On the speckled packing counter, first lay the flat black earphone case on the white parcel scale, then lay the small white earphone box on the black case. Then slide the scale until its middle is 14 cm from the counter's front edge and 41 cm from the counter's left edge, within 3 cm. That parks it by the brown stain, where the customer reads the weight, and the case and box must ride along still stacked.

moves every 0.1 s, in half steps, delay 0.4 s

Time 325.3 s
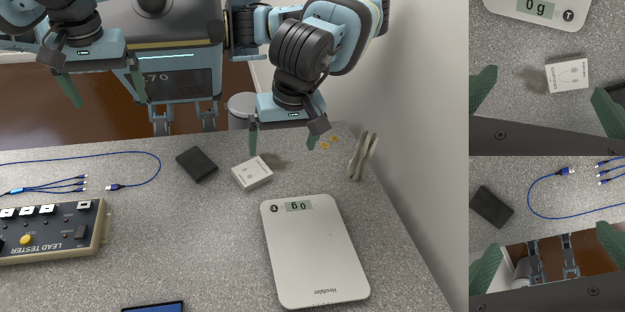C550 R436589356500600499401500488110e363554370 L519609343500600500401500488110e566568404

hold
R488500498 L488504504498496499500
R468500496 L467512510496490499500
R441500493 L441518518496482499500
R421500490 L420526526494476498500
R411500489e425518521 L408530530493472496500e468480477
R409500488e428518526 L403532531491470495500e457474471
R421500490e439518524 L401532532491468497500e448476468
R441500493e456516519 L401532532492468497500e441478463
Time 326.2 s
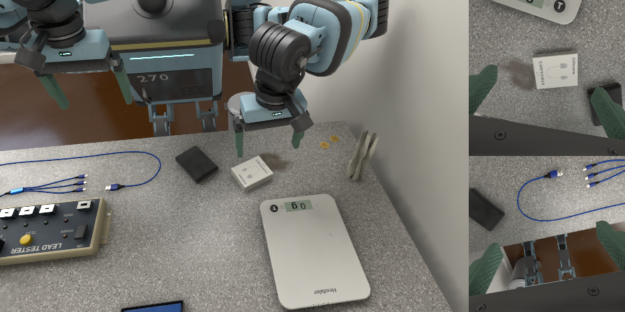C550 R427589355500600499401500488110e357556371 L510612346501600497403501478110e564568402

R465500497 L405532531492470497500e432478463
L410532529492470497500e427476465
R498500499 L423528527492474497500e432482471
L441518518494482498500e446490478
L465512511497488501500e468496487
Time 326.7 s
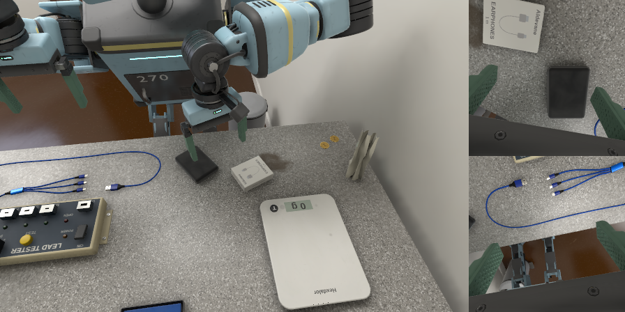C550 R407589353500600499401500488110e340561376 L484621355508599490413502451110e552562394

hold
L499502502
hold
hold
L503510497
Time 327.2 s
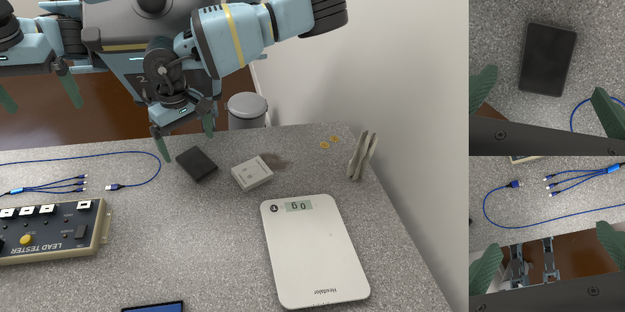C550 R406589352500600499401500488110e338561377 L468627360511599487423500436110e536558387

L511526491500498500493
L516542489500496500500
L517550487500496500487
L511544491
L506528496500498500465
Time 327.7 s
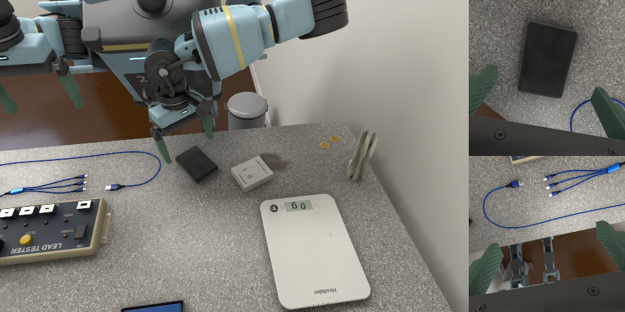C550 R406589353500600499401500488110e338561377 L469629360511599487423500436110e536558387

L501514498
L498506499
hold
R500500500
L500502500498500499491
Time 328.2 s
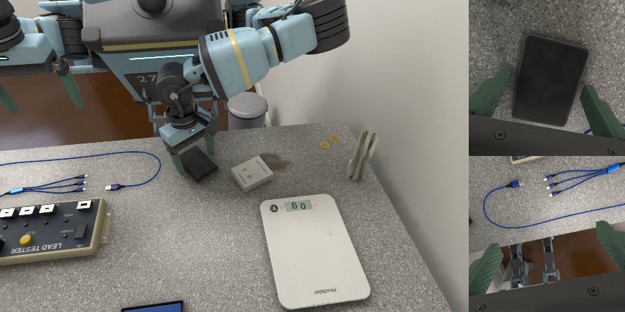C550 R406589353500600499401500488110e338561377 L472639358511599488425500434076e538564384

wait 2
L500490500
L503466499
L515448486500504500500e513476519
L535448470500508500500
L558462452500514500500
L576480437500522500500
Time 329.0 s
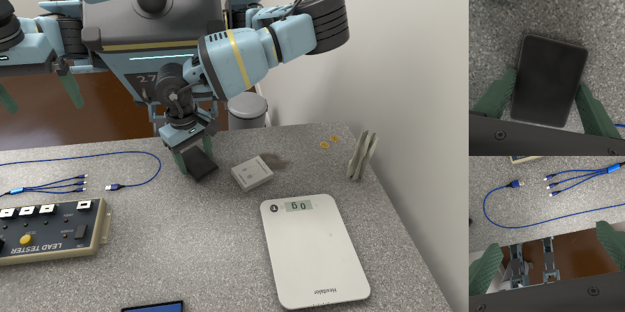C550 R406589353500600499401500488110e338561377 L472638357511598487425500434069e537564384

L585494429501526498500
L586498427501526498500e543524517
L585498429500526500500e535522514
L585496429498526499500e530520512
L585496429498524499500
